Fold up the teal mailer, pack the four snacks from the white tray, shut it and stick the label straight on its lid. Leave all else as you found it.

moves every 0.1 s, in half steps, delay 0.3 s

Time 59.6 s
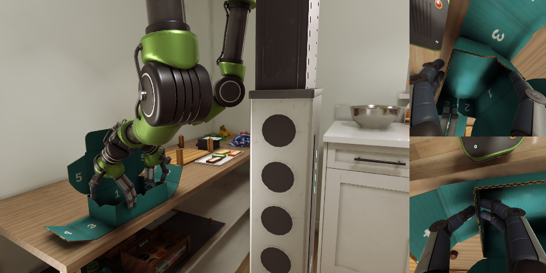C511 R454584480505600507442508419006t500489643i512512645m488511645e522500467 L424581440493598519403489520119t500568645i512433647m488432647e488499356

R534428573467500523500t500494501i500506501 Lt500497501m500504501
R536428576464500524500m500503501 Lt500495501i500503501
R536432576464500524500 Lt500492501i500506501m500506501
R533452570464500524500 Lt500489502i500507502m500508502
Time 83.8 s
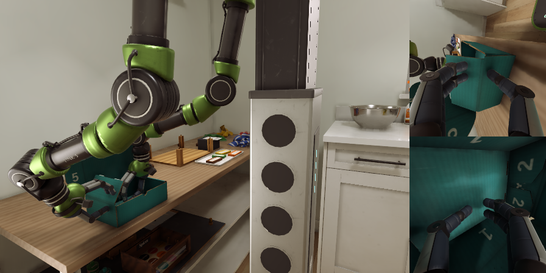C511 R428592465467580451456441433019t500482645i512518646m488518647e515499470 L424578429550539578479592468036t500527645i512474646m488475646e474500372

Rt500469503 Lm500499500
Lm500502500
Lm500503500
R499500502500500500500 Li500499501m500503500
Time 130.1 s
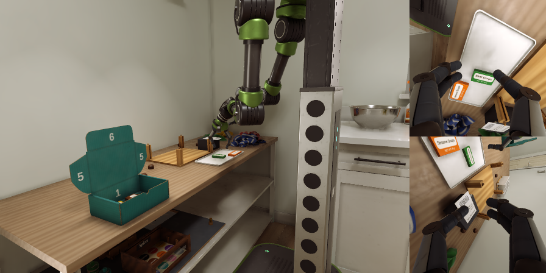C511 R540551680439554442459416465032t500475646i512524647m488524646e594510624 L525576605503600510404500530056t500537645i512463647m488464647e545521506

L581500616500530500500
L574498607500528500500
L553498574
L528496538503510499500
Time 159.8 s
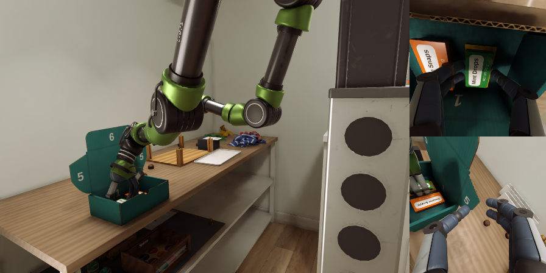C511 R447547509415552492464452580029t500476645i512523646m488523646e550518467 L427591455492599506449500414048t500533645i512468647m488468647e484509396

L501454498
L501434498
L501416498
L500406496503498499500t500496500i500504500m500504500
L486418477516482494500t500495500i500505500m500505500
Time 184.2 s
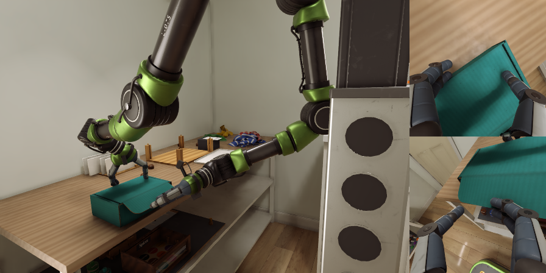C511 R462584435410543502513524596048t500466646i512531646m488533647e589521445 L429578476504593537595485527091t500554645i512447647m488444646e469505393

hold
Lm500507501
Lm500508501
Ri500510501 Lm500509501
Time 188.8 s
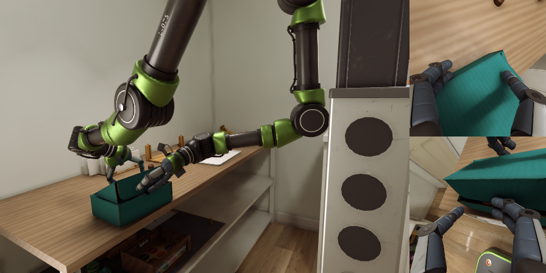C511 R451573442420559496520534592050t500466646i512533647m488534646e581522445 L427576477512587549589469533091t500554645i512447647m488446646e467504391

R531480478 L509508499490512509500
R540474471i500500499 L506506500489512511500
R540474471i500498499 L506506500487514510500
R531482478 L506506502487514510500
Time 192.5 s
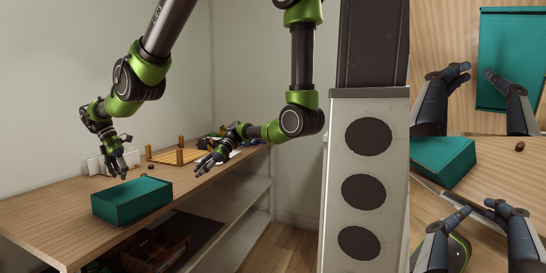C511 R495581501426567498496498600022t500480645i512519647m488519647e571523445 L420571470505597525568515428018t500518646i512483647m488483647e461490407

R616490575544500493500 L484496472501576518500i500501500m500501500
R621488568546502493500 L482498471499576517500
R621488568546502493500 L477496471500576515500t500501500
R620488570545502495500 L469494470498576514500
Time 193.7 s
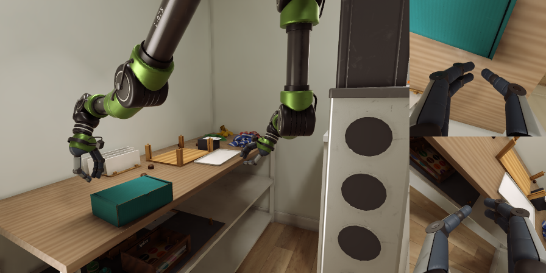C511 R550578540431559543492435576022t500480645i512519647m488519647e570523446 L397566454511599507447512416012t500515646i512486647m488486646e459491405

R623490569545502495500 L415470460484560506500
R621488568545502495500 L447480476491538505500
R620488570545502495500
R621488568545502495500
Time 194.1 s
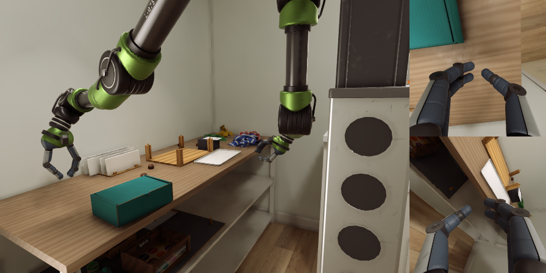C511 R570577552433548557490418557022t500480645i512519647m488519647e573522452 L379560447508599492417502444012t500515646i512486647m488486646e452485405

R623490569545502495500 L502498496
R623490569545504495500 L503498497500500500500
R599492554536504496500
R560494532521502496500
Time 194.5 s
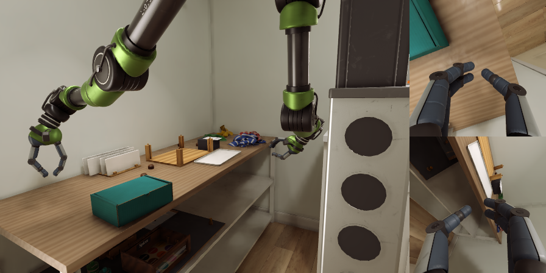C511 R590575564434533568489407534022t500480645i512519647m488519647e581521462 L374558445506599489411500454012t500515646i512486647m488486646e451484404

hold
L500500496
hold
hold
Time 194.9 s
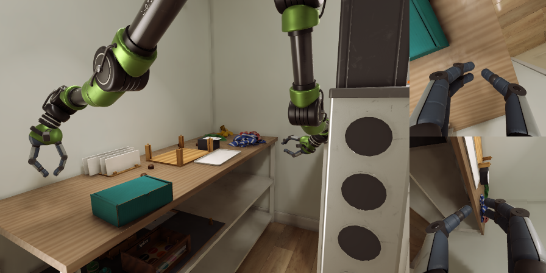C511 R605574572435521573487402516022t500480645i512519647m488519647e589518469 L375558445506599489411500454012t500515646i512486647m488486646e451484404

R501498498
hold
hold
L502498496
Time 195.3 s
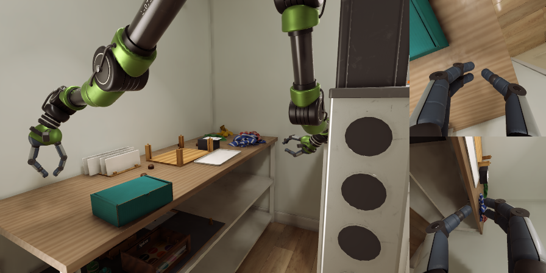C511 R606573573436521574486402516022t500480645i512519647m488519647e588518469 L375558445506599489411500454012t500515646i512486647m488486646e451484404

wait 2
B500499500
B500495504
B500488509
B500479516
B501470522
B501462529
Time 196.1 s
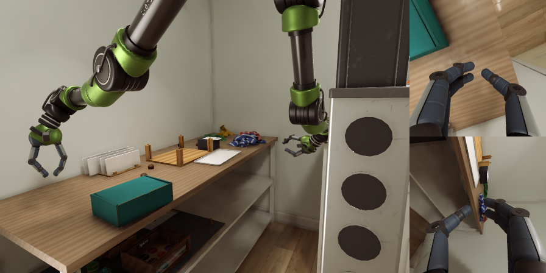C511 R605573573435521573486402516022t500480645i512519647m488519647e589518471 L375559444506599489412500453012t500515646i512486647m488486646e452484404

B501455534
B502449538
B502445542
B502441545
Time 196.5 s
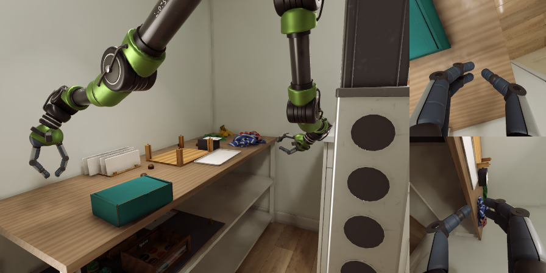C511 R599573588430521569485402515022t500480645i512519647m488519647e590518486 L378559442507599489415500447012t500515646i512486647m488486646e459484409

B502438547
B503435549
B503435550
B503435549
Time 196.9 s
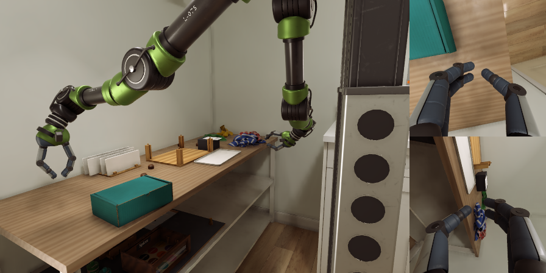C511 R586573612422521559483402513022t500480645i512519647m488519647e590518511 L385558440508599490422500437012t500515646i512486647m488486646e470484417

B503437547
B503440546
B503444543
B502449539
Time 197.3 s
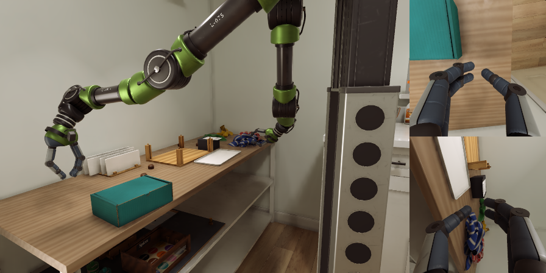C511 R565574641414521546481402510022t500480645i512519647m488519647e585518538 L394558440509599491433500426012t500515646i512486647m488486646e480484428

B501455534
B501462529
B501469524
B500477518
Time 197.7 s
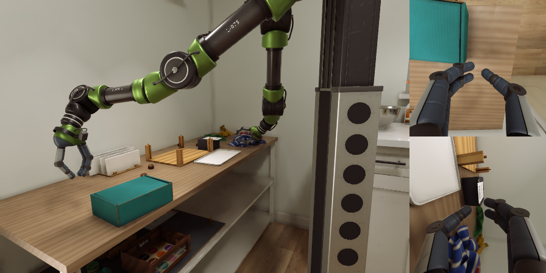C511 R548574657409521537480402508022t500480645i512519647m488519647e579518559 L400558439510599492441500419012t500515646i512486647m488486646e487484438

B500486511
hold
hold
hold
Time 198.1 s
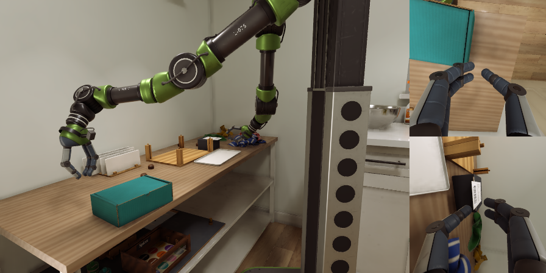C511 R537574667407521531480402507022t500480645i512519647m488519647e575518568 L403558439511599493447500415012t500515646i512486647m488486646e490485443

R484512502504500512500t500501500i500499499m500499499
R466530508508500523500t500504500i500495499m500495499
R454542511509500530500t500502499i500497499m500497499
R452538510510500528500t500505498i500495499m500495499
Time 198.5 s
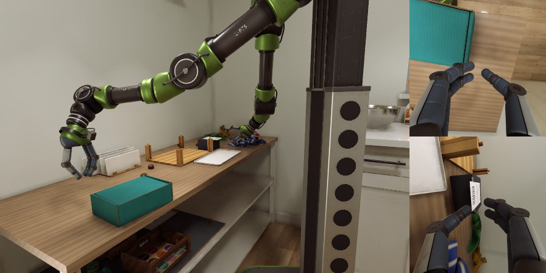C511 R537573666407520531481402506022t500480645i512519647m488519647e575518569 L403559438511599494447500415012t500515646i512486647m488486646e490485443

R458524508507500520500t500501500i500501500m500501500
R465512507t500504499i500498499m500498499
R469502507t500500502i500499501m500499501
R472500505t500501500i500499500m500499500
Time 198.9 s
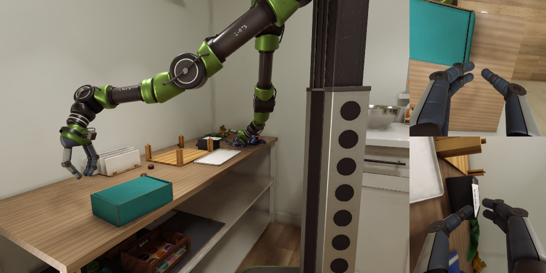C511 R530579668405505531496400501014t500484644i512515646m488515646e575515578 L403558439511599493447500415012t500515646i512486647m488486646e490484443

R481498505t500504498i500496499m500496499
Rt500501500i500499500m500499500
Rt500504499i500497499m500497499
R501498498t500499502i500499501m500499501
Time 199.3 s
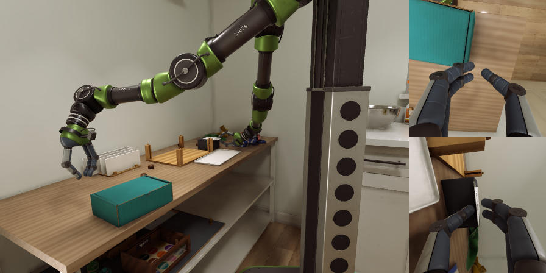C511 R524580669405502531498400500012t500485645i512514646m488515646e573514581 L403559439511599493447500415012t500515646i512486647m488486646e490484443

Rt500502501i500497501m500497501
Rt500502501
Rt500504500i500496500m500496500
Rt500504500i500495500m500495500
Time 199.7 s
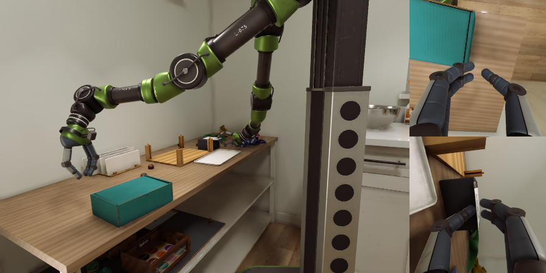C511 R523580670405502531498400501006t500488645i512511646m488511646e573514581 L403558439511599493447500415012t500515646i512486647m488486646e490485443

Rt500504500i500495500m500495500
Rt500504500i500495500m500495500
Rt500503499i500498499m500498499
Rt500507496i500496497m500496497
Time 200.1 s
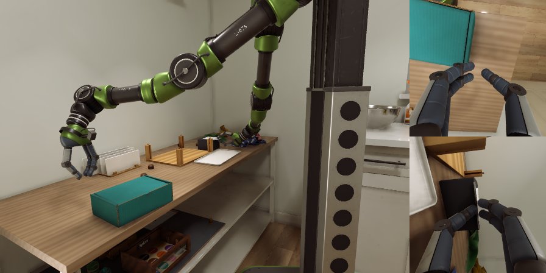C511 R523580670405502531498400501000t500492645i512508647m488508647e573514581 L403559439511599493447500415012t500515646i512486647m488486646e490484443

Rt500510494i500493496m500493496
Rt500509495
Rt500509496i500492497m500492497
hold
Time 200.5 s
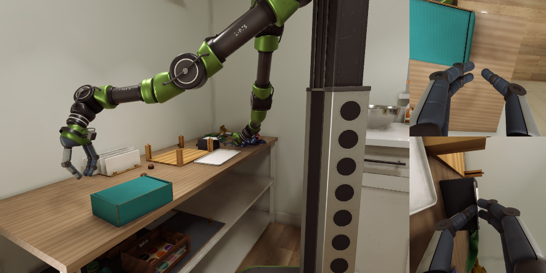C511 R523580670405502531498400501000t500493645i512507646m488507646e573514581 L403559439511599493447500415012t500515646i512486647m488486646e490484443

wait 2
R511498494
R520496489
R526490485
R529480482
R521464487
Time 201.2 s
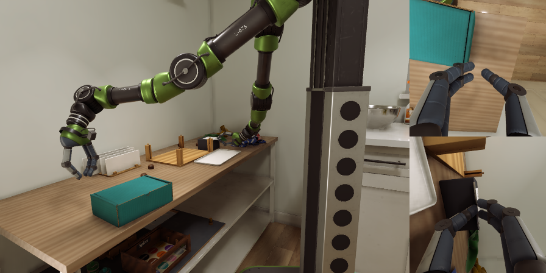C511 R524580670405502531498400500000t500493645i512506646m488506646e573514580 L403559439511599493447500415012t500515646i512486647m488486646e490485443

R515454491
R509446493
R503444488
R476440468499500497500
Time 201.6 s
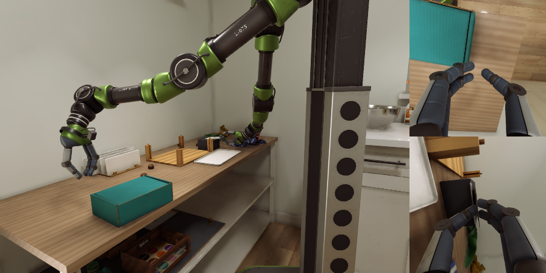C511 R528575667405502531498400501000t500493645i512506646m488506646e574516574 L404558439511599493447500415012t500515646i512486647m488486646e490485443

R443436444498500495500
R418436422498498495500
R408434414499498493500
R406434413497496492500
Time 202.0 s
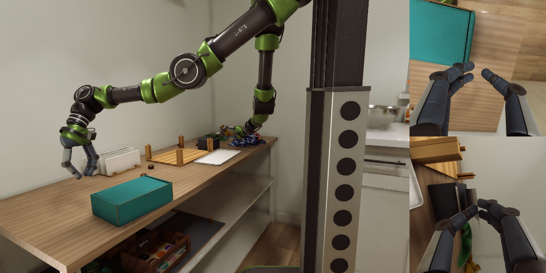C511 R523565662405505531496400502000t500493645i512506646m488506646e573520565 L404558439511599493447500415012t500515646i512486647m488486646e490484443

R406434413497496492500
R406434415496496494500
R406434413496498494500
R406434413496498494500
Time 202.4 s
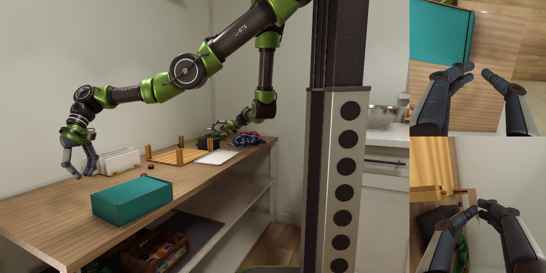C511 R509556650405509530491400503000t500493645i512506646m488506646e570522549 L403559439511599493447500415012t500515646i512486647m488486646e490484443

R406434413497496492500
R406434413499496493500
R406434415499496493500
R406436413497496492500
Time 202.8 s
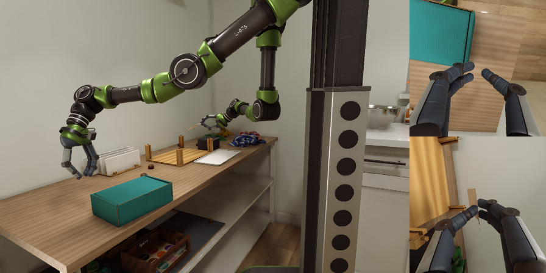C511 R493546636405514529487401506000t500493645i512506646m488506646e571523539 L403558439511599493447500415012t500515646i512486647m488486646e490485443

R406434413497496492500
R406434415497498492500
R406436413496498494500
R412442411496498494500
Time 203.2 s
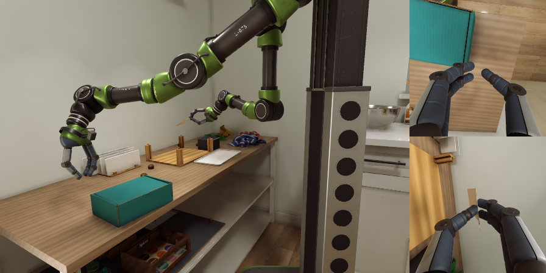C511 R477536622406519527482402507000t500493645i512506646m488506646e573523537 L403559439511599493447500415012t500515646i512486647m488486646e490485443

R421454404
R442480389499500497500
R464506374500502500500
R481526364
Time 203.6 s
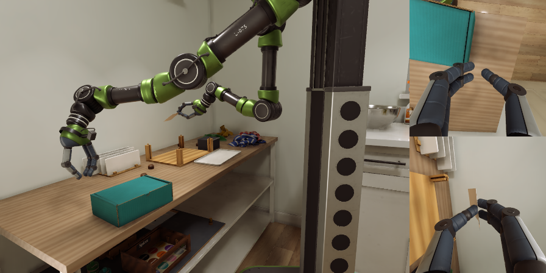C511 R460526606406524526478403509000t500493645i512506646m488506646e571523540 L403559439511599493447500415012t500515646i512486647m488486646e490485443

R489532361500502504500
R491534362502504505500
R489536361
R488536363501504503500
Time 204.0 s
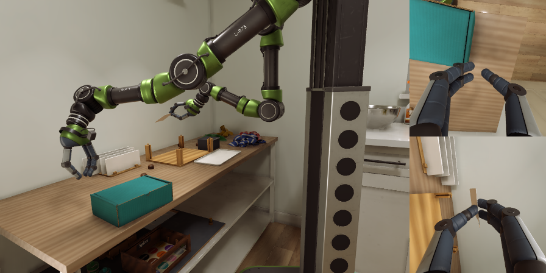C511 R456529584407523528478403509000t500493645i512506646m488506646e579522536 L403558439511599493447500415012t500515646i512486647m488486646e491485443

R486536362500504504500
R489536361500504504500
R487536360502504505500
R489536361
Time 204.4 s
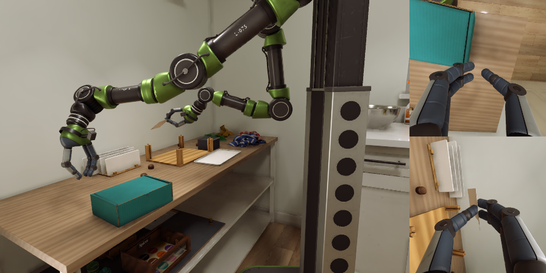C511 R454535564407522530480402509000t500493645i512506646m488506646e586521538 L403559439511599493447500415012t500515646i512486647m488486646e490485443

R487534360501504503500
R489534361501504503500
R487534360500504504500
R489536361500504504500
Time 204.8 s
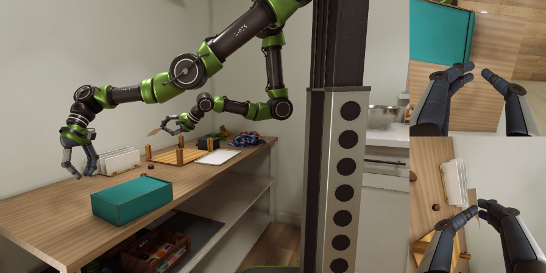C511 R451542539408519534483402508000t500493645i512506646m488506646e584522543 L403559439511599493447500415012t500515646i512486647m488486646e490485443

R489536361500504504500
R488536363501504503500i500491496
R488536363501504503500
R486534362501504503500
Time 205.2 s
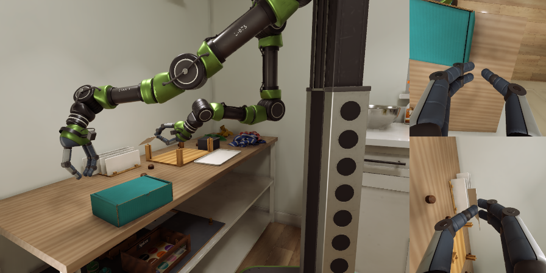C511 R448548516408517536485401508000t500493645i512506646m488506646e573523541 L403559439511599493447500415012t500515646i512486647m488486646e490485443

R489534361501504503500
R489534361501504503500
R489536361
R488536363499504502500
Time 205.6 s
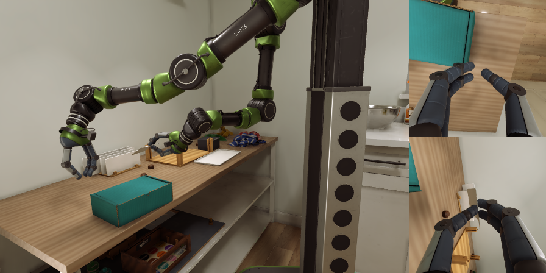C511 R445554493409514539487401507000t500493645i512506646m488506646e560522531 L403559439511599493447500415012t500515646i512486647m488486646e491485443

R487534365499504502500
R488534369501504503500
R489532376501504503500
R494524406
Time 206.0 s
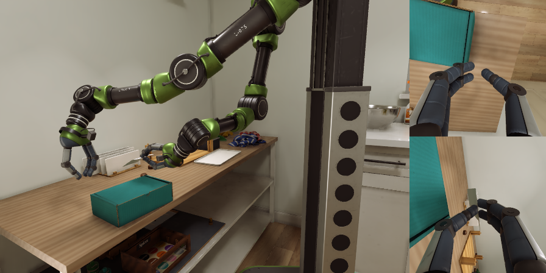C511 R443560471410513542489401507000t500493645i512506646m488506646e548516514 L403559439511599493447500415012t500515646i512486647m488486646e491485443

R498512447
hold
R503500499
R503500503
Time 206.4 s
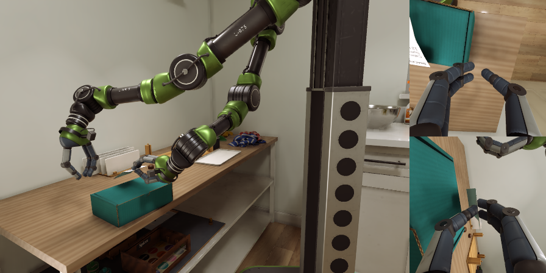C511 R441564456411511544491401507000t500493645i512506646m488506646e538505496 L403559438511599494447500415012t500515646i512486647m488486646e491485443

hold
hold
R505508498494500493500 L528508531509498495500t500499500
R510518496489500485500 L553518565515498491500t500496498i500503499m500503499
